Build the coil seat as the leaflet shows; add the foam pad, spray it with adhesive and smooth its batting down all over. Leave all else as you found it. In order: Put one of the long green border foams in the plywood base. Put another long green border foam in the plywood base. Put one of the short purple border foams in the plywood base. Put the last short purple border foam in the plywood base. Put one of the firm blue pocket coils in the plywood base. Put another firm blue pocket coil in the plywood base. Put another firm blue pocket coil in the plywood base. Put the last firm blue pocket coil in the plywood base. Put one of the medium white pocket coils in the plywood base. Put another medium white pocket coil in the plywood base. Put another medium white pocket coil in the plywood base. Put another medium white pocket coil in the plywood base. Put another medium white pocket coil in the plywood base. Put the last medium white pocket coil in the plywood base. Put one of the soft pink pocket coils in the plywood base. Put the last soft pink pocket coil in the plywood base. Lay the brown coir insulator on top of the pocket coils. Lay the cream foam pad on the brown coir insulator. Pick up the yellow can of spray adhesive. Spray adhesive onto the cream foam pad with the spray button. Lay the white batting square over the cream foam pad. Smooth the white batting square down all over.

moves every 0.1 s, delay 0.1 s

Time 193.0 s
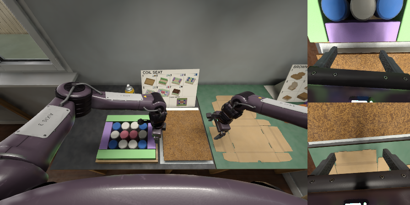C554 R590678327496600500499500600110e618565271 L506677322503600500506500600108e440577305 E500554

L506501508501495499500
L501500502
hold
L498499499500500500500
hold
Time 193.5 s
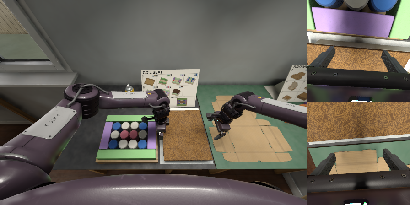C554 R590678327496600500499500600110e618565271 L509678326504600500499500600109e442577305 E500554

hold
R498514498500500499500 L497514500
R498527498 L495528500500501500500e510511496
R499530498 L496530500
R498524499 L499524500
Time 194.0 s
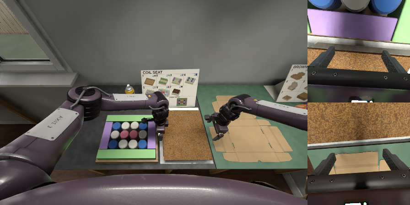C554 R589686327496600500499500600110e615569275 L508686326504600500500500600109e445581304 E500554

R494513498 L504514498
R490503498 L508503498
R487499498 L509499498
R486499498 L506499499
R489499499 L505499499
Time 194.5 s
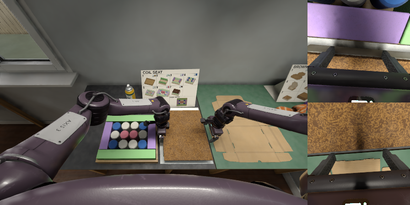C554 R586691326497600500499500600110e613572277 L511692326503600500500500600109e449584303 E500554

R488496500500500501500 L508496499
R488485500 L509485498
R487474500 L508472498
R482469496500503503500 L504468500500503497500
R476472492500506503500 L498471504500506497500
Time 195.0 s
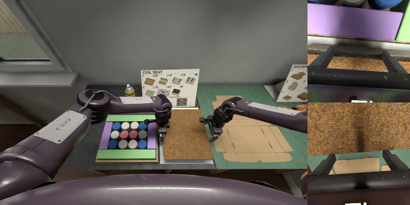C554 R584685325499600500501500600110e616568274 L510685327501600500501500600109e447579304 E500554

R466482487501510503500 L490481509500511496500
R457492482501515503500 L483491514500515496500
R452496480501516503500 L480496515499516496500e487488504
R450497481501516503500 L481497514499517497500
R449497481501517503500 L482497513499517497500
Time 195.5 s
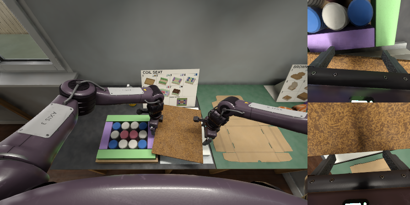C554 R569679316500600500525500597110e616570274 L497679335501600500525500597110e438572307 E500554

R449497481502517503500 L484498512499517497500
R448497483502517503500e485511516 L485498511499517497500
R447497484502517503500 L485498509498517497500
R446497486503517503500 L486498509498517497500
R446497487503517502500 L487499508498517497500
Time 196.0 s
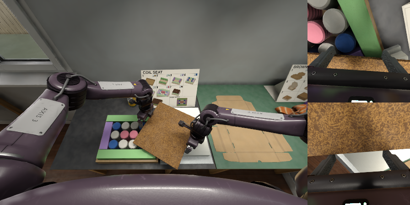C554 R546679303499600500555500584110e607577282 L484678345500600500555500584110e433568308 E500554

R445497488502517502500 L487500506498517497500
R444497489502517502500 L488499505498518497500
R443497490503518502500 L489499504498518497500
R443497491503518502500 L489500502497518498500
R443497493503517502500e451511520 L489500500497518498500
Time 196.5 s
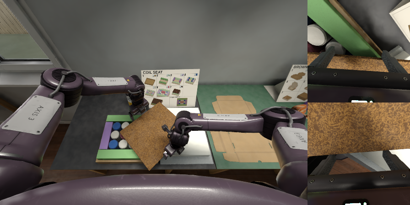C554 R519679294500600501579499561110e587589291 L474678353500600499579500561109e432565308 E500554

R443497494502517502500e446499524 L490500499498517498500
R443497496502517502500e441491524 L490501497497517498500e500503499
R443497498503517502500e439486520 L491501496497517498500e500505499
R443497499503517501500e439488512 L491501494497517499500e499504499
R444498500503517501500e440490505 L491501493497517499500e499505499
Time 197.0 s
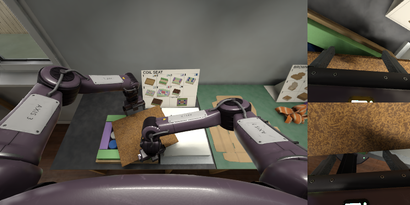C554 R490679287500600501595499533110e555587301 L466678358500600499595500533110e431564308 E500554

R445498502504517501500e444495497 L490502490496517499500e499504499
R448498504504516501500e449500490 L490502489496516500500e498504499
R457498506503514500500 L492502489497514500500e498504499
R469499507503510500500 L495502488497510500500e498505499
R484499508503505500500 L497502488496505500500
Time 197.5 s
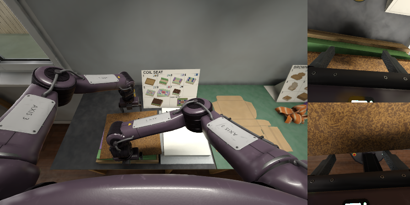C554 R463679284501600501600499504110e530587296 L461678359500600500600500504110e428564307 E500554

R497499508503502500500
hold
L502501489497500501500
hold
hold
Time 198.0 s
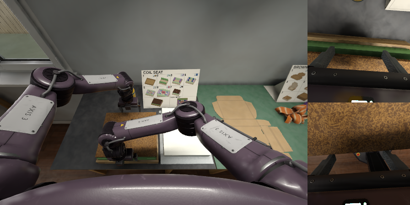C554 R460679284500600501600500501110e528587295 L460678358500600499600500500110e427564307 E500554

hold
Re504507498
R503499509e507516493
Re508518491
Re507517491 L502502488
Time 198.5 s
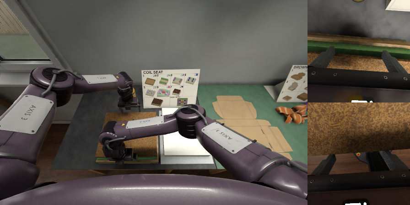C554 R460679284500600501600500501110e531593292 L460678359500600499600500501110e428564307 E500554

R503505508 L502507488
R502511509 L501513488
R502513509 L500516488
R502512509 L500515488
R502508505 L501510491
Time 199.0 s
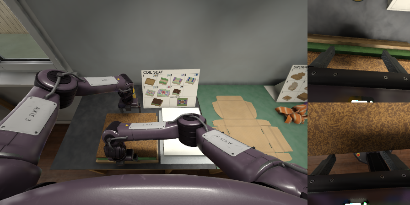C554 R460684284500600501600500501110e531597290 L460682359500600499600500501110e429568307 E500554

R503503501 L501505495
R503501496 L502502500497500500500
R503499492 L501499506e516512499
R505490492501499500500 L501488506499499500500
R511479497501497500500e508489512 L501478501500497500500
